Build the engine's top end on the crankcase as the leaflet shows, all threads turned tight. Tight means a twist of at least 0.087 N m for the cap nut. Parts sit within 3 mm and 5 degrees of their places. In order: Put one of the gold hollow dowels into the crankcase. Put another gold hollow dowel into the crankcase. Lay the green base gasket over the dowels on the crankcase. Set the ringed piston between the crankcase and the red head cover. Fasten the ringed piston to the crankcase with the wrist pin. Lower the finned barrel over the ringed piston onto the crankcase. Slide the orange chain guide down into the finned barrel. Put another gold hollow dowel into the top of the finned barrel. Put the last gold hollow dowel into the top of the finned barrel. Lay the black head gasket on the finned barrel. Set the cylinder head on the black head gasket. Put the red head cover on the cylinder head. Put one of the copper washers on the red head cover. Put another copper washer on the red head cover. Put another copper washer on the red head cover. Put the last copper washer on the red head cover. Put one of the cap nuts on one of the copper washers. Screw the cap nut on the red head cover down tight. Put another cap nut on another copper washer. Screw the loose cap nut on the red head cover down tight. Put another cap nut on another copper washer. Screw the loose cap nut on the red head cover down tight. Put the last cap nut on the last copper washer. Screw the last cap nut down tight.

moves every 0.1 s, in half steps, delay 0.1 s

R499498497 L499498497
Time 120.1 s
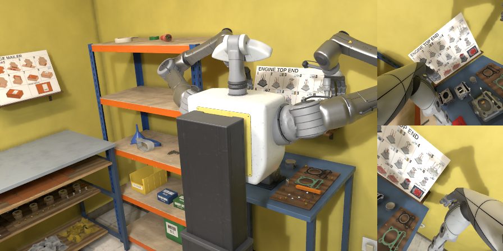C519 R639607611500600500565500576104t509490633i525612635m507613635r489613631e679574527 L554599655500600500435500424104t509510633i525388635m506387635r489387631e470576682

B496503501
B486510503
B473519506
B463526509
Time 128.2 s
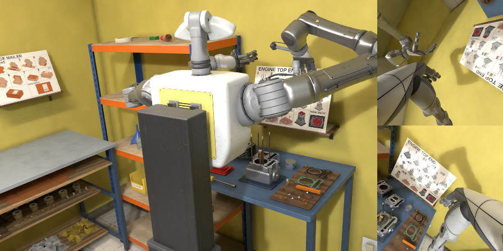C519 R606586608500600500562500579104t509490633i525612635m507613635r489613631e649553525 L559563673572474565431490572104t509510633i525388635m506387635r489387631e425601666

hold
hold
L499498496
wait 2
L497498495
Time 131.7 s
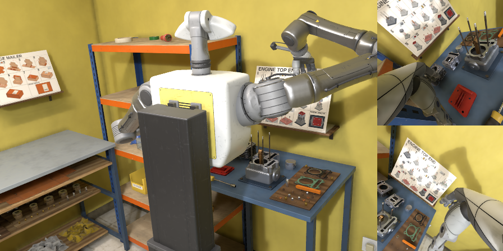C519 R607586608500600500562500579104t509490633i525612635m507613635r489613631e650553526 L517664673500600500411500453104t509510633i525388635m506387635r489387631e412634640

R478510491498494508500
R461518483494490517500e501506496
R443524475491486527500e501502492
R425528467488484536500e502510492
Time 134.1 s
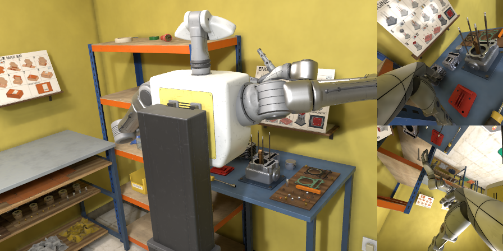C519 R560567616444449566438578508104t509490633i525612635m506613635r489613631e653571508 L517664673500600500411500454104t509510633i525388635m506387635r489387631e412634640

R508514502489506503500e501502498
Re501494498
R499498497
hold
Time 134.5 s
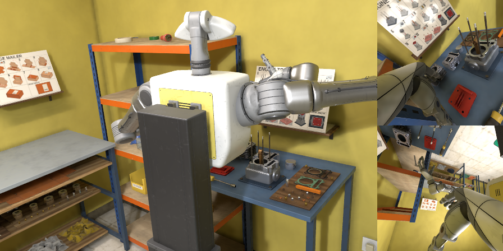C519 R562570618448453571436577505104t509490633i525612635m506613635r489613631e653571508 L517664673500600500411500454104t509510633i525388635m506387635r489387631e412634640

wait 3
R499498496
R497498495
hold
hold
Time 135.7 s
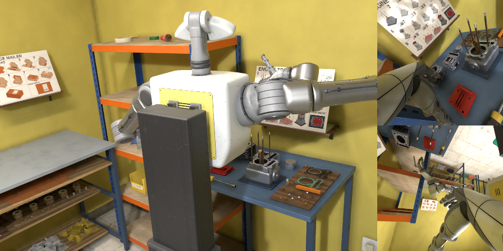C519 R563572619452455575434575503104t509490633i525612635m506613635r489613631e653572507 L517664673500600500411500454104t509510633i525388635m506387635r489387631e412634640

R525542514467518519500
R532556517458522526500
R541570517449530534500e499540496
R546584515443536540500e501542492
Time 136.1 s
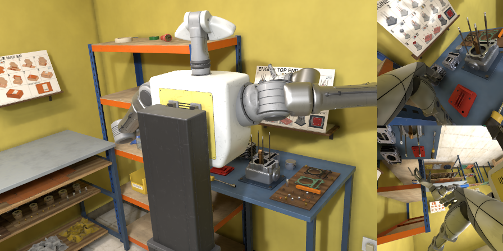C519 R571585624473475593420560494104t509490633i525612635m506613635r489613631e653579506 L517664673500600500411500454104t509510633i525388635m506387635r489387631e412634640

R552596509437540545500e497544489
R552604500435546550500e494552487
R550612489433552556500e493554483
R549616478432558560500e492554480
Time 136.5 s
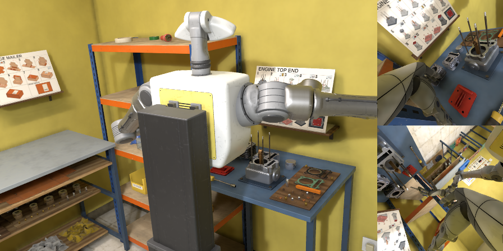C519 R585610625509520598403523504104t509490633i525612635m506613635r489613631e652591503 L517664673500600500411500454104t509510633i525388635m506387635r489387631e412634640

R547618467434562561500e488558477
R541616457438564562500e486556472
R536612449440568562500e481558473
R531604445445570560500e481552473
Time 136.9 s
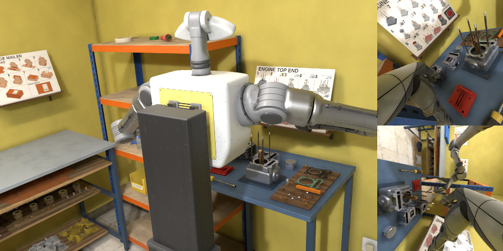C519 R595638615527571565413489548104t509490633i525612635m506613635r489613631e648603496 L517664673500600500411500454104t509510633i525388635m506387635r489387631e412634640

R523596442451570553500e479552474
R517586440455570548500e479548474
R511576440461566542500e481540475
R507564447467558536500
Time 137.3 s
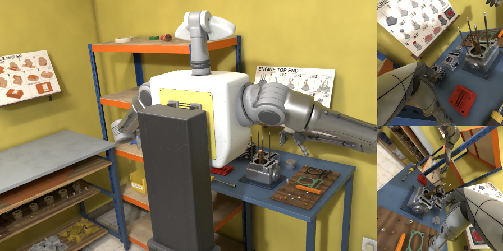C519 R599659601518596524455487588104t509490633i525612635m506613635r489613631e644613490 L517664673500600500411500454104t509510633i525388635m506387635r489387631e412634640

R505552453473552531500
R505540459477544524500
R502532467482534517500 L499498497
R499522479488524511500e493510496
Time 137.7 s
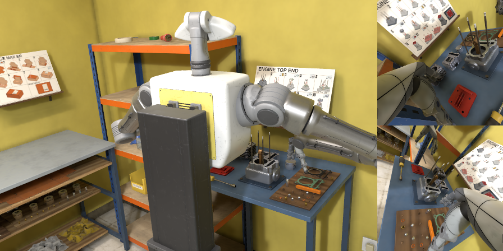C519 R600669591502600503489498599104t509490633i525612635m506613635r489613631e640619485 L517664673500600500411500454104t509510633i525388635m506387635r489387631e412634641

R497510489494514504500
hold
R499498497
hold
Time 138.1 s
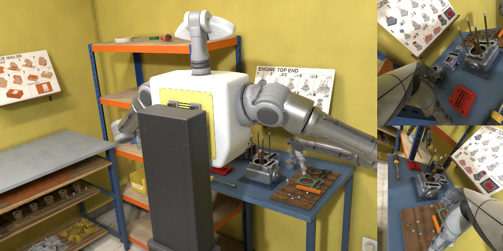C519 R599671590500600500495500600104t509490633i525612635m506613635r489613631e640620485 L517664673500600500411500454104t509510633i525388635m506387635r489387631e412634640

hold
R501498515
R504498533
R505500554
R502500566
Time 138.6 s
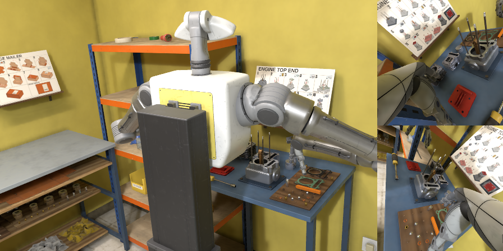C519 R600671595500600500495500600104t509490633i525612635m506613635r489613631e640622492 L517663673500600500411500453104t509510633i525388635m506387635r489387631e412634640

R484498556
R464496534
R443496507
R434498489
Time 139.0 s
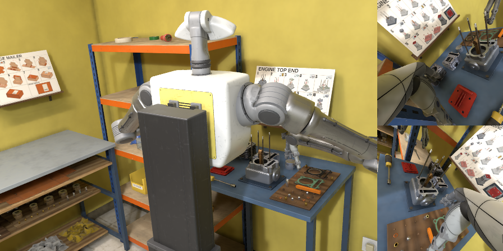C519 R595671606500600500495500600104t509490633i525612635m506613635r489613631e638628503 L517664674500600500411500454104t509510633i525388635m506387635r489387631e412634640

R444498484
R464498488
R481500494500498500500
hold
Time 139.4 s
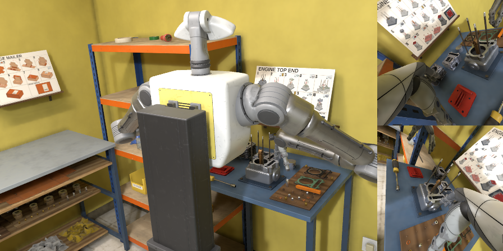C519 R585670603500600500495500600104t509490633i525612635m506613635r489613631e635633505 L517663673500600500411500454104t509510633i525388635m506387635r489387631e412634640

hold
hold
hold
Ri499500500m500493500r500498500
Ri496500500m499472494r499479500
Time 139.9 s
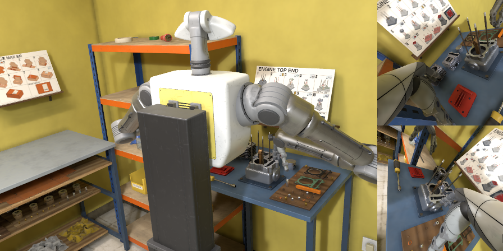C519 R585671603500600500494500600104t509490633i525612635m506613635r489613631e635633505 L517664673500600500411500454104t509510633i525388635m506387635r489387631e412634640

Ri493500500m499446474r499445485
Ri493500500m500444451r500437458
Rm501465457r501454444
Rm501488475r502483456
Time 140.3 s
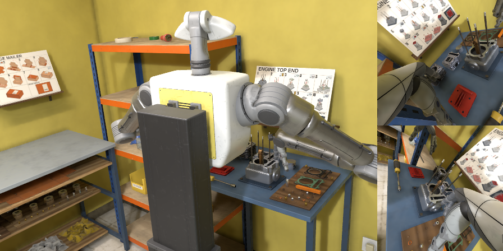C519 R585671603500600500494500600076t509490633i518611635m506552599r488551604e635633505 L517664673500600500411500454104t509510633i525388635m506387635r489387631e412634640

Rm501497492
Rm500499494r501500493
Rm500500495
hold
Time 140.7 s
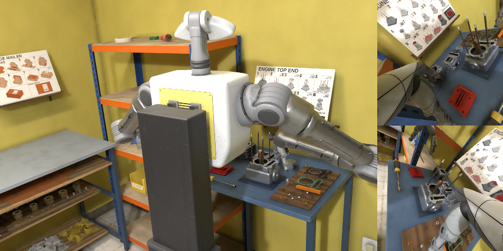C519 R585671603500600500494500600073t509490633i517612634m507547582r490543572e635633505 L517664673500600500411500454104t509510633i525388635m506387635r489387631e412634640

hold
hold
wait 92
R504514487t501504500i500494501
R508534475501498503500t501507501i499490502
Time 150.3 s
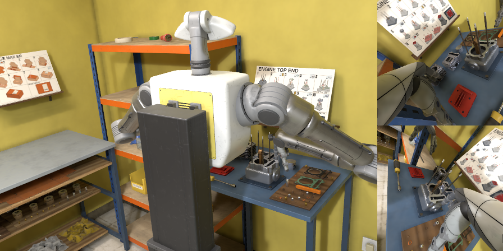C519 R585672602500600500494500600072t509491633i517611634m507547580r490543571e635633503 L517664673500600500411500454104t509510633i525388635m506387635r489387631e412634640

R512554462501498504500t501510501i499488501
R518568451501498504500t502510500i500489500
R519574447501498504500t502511500i500490500e491498432
R518570451501498504500t501510500i500490500e492494441
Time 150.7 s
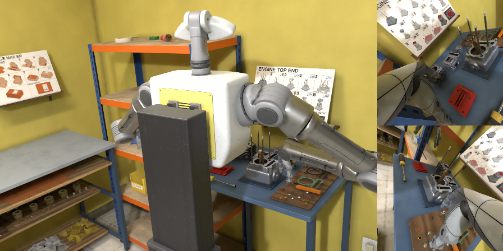C519 R588686593497600500493500600052t511504634i516596635m507547580r490543571e632634489 L517664673500600500411500454104t509510633i525388635m506387635r489387631e412634640

R514552464499498504500t502510500i500490500e491498457
R507530477499498502500t502510500i500489500e494498475
R502516486t502510500i500489500
R500508494t502510500i500489500
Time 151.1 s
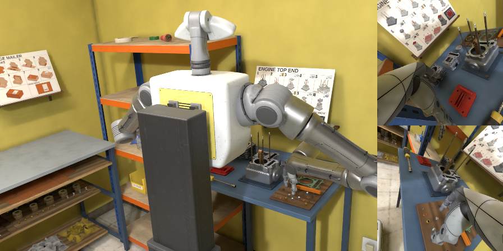C519 R590694588495600500491500600033t513516634i516583636m507547580r490543571e631633482 L517664673500600500411500454104t509510633i525388635m506387635r489387631e412634640

Rt501508500i500489500
R501500498t501507500i500494500
Rt501508500i500494500
Rt501509500i500495499
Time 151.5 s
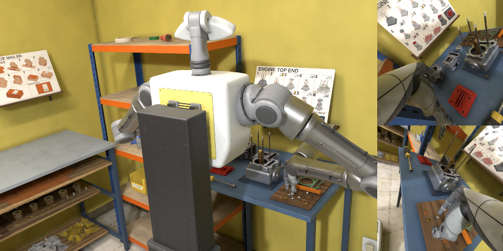C519 R591695588495600500491500600019t514525634i516573636m507547580r490543571e631634482 L517664673500600500411500454104t509510633i525388635m506387635r489387631e412634640

R499498497t500505499i501490498m500500499
Rt500499500i500498500m500500501
Rt500500501m500500501
Rt500502500i500499500m500500501
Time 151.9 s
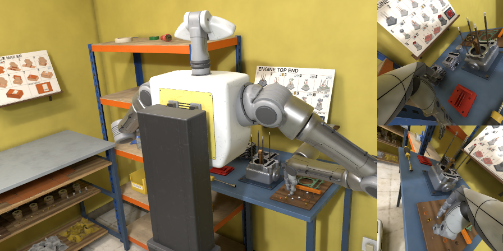C519 R591695587495600500491500600013t515528634i517568635m507547581r490543571e631634482 L517664673500600500411500454104t509510633i525388635m506387635r489387631e412634640

Rt501515496i502486495m500500497r500501498
Rt500502500i499501500m500500499r500501500
Rt500499501i499505501
Rm500500502r500500501
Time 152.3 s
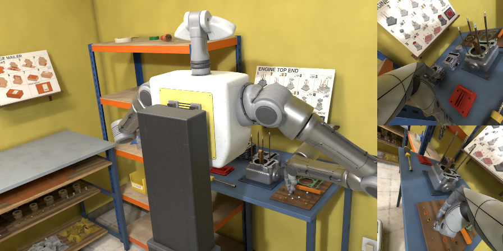C519 R591695587495600500491500600006t516534634i517566635m507547579r490544571e631634482 L517664673500600500411500454104t509510633i525388635m506387635r489387631e412634640

Rm500500501
hold
R496500499
R489512496
R480524496
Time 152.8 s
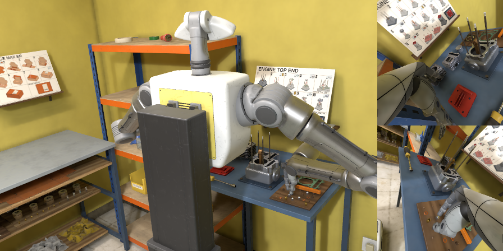C519 R590695588495600500491500600010t515532634i517569635m507547580r490544571e630635482 L517664673500600500411500454104t509510633i525388635m506387635r489387631e412634640

R480524496
R487518496
R492516498
R497516497
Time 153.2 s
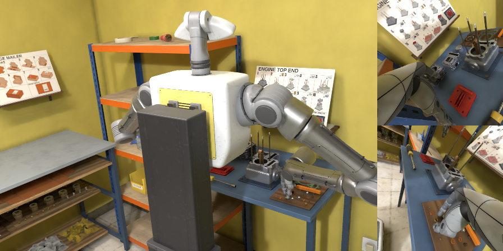C519 R587700587495600499491500600010t515532634i517569635m507547580r490544571e627638482 L517664673500600500411500454104t509510633i525388635m506387635r489387631e412634640

hold
hold
hold
Rt501505500i500498500
Rt501506500i500496500
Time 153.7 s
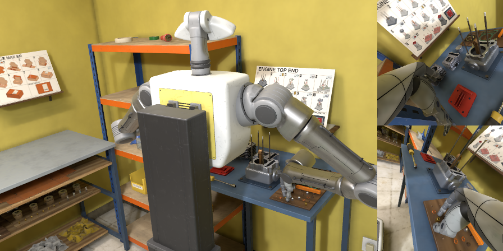C519 R587702587495600500491500600010t515532634i517569635m507547580r490544571e626639482 L517664673500600500411500454104t509510633i525388635m506387635r489387631e412634640

Rt501506500
Rt501505500i500496500
Rt501505500i501496500
Rt501504500i501496500
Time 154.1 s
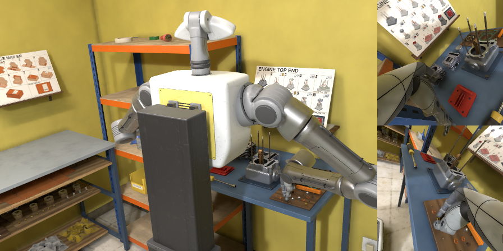C519 R587702587495600500491500600000t517539635i517564635m507547580r490544571e626639482 L517664673500600500411500454104t509510633i525388635m506387635r489387631e412634640

Rt500501500i500499500
Rt500505498i500496498m500500498r500500499
Rt500506498i500495498m500500496r500500497
Rt501507498i501494498
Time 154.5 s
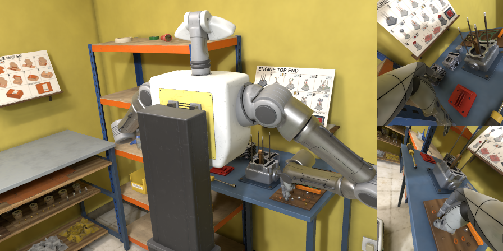C519 R587702587495600500491500600000t517541635i517563635m507547580r490544571e626639482 L517664673500600500411500454104t509510633i525388635m506387635r489387631e412634640

Rm500500497r500500497
Rm500500497r500500497
Rm500500497r500500497
R500492500m500500497r499500497
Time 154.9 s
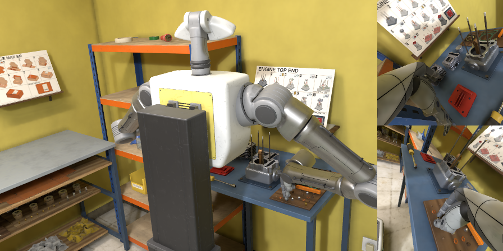C519 R587702587495600500491500600000t517541634i517563635m507547575r490544566e626639482 L517664673500600500411500454104t509510633i525388635m506387635r489387631e412634640

R500480500
R500466506500502500500m500500498r500501498
R503456518500506500500
R506442533500510500500
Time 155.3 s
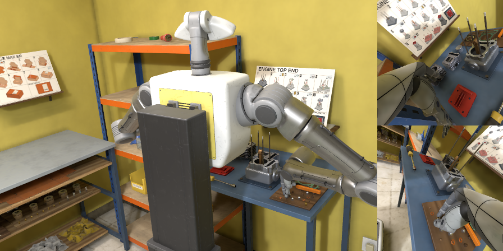C519 R587697588495600500493500600000t517541634i517563635m507548573r489544564e628638484 L517664673500600500411500454104t509510633i525388635m506387635r489387631e412634640

R508428547500514500500
R507418555500516500500
R509414557500518500500
R509414557500518500500e522484581
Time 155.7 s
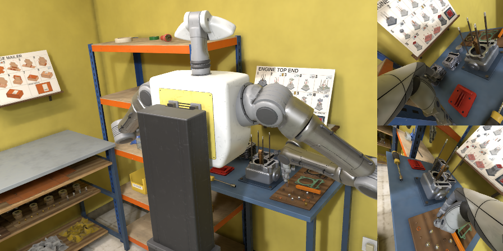C519 R589683597495600500502500600000t517541634i517563635m507548572r489545563e631637493 L517664673500600500411500453104t509510633i525388635m506387635r489387631e412634640

R509414557500518500500
R511412558500516500500
R511412558501516498500
R509414557501518498500
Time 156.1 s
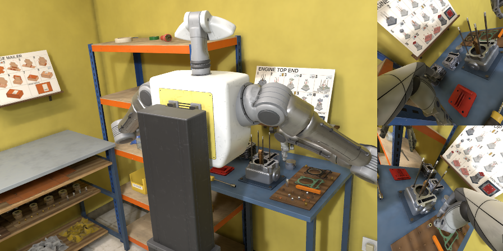C519 R591662612495600501517500599000t517541634i517563635m507548572r489545563e635632515 L517664673500600500411500454104t509510633i525388635m506387635r489387631e412634640

R507416557500518500500
R497426560500518500500
R483444566501518498500
R469464568501516498500
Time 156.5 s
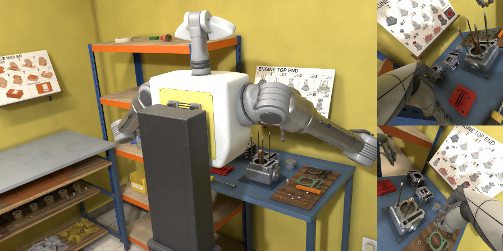C519 R591646626495600501531500595000t517541634i517563635m507548572r489545563e634627536 L517664673500600500411500453104t509510633i525388635m506387635r489387631e412634640

R454482569501516498500e465490596
R456492557501514498500
R469496538502508501500
R481498519502504501500
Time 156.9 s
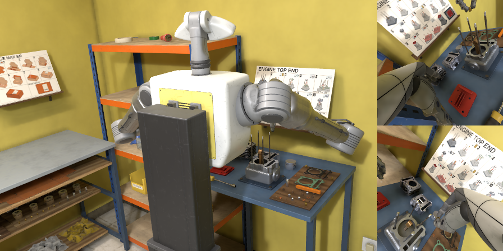C519 R583642640496600501541501591000t517541634i517563635m507548572r489545563e627625553 L517664674500600500411500454104t509510633i525388635m506387635r489387631e412634640

R492498506
R498500499
hold
hold
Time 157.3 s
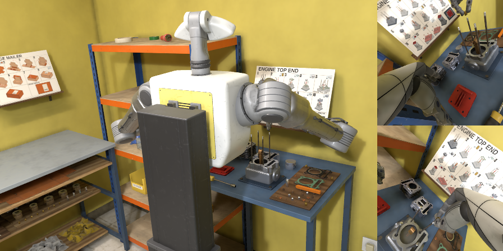C519 R581642642495600502542500591000t517541634i517563635m507548572r489545563e626626555 L517664673500600500411500454104t509510633i525388635m506387635r489387631e412634640

R499498497
hold
hold
hold
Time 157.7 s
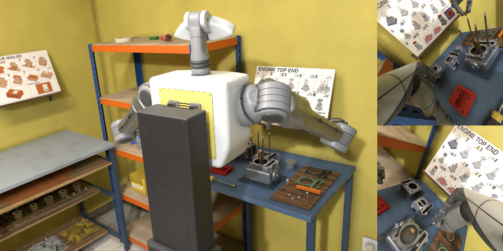C519 R581642642495600502542500591000t517541634i517563635m507548572r489545563e626626555 L517664673500600500411500453104t509510633i525388635m506387635r489387631e412634640

hold
R501504498
R501510498
R501510496
R501508496
R499506497
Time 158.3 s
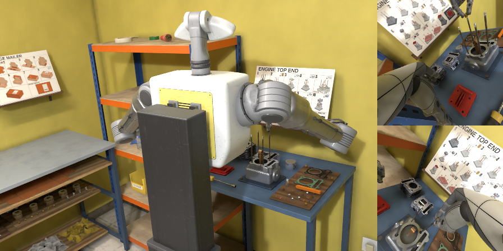C519 R581644643495600502542500591000t517541634i517563635m507548572r489545563e626627554 L517664673500600500411500454104t509510633i525388635m506387635r489387631e412634640

R499506497
R501504496
R501504496
hold
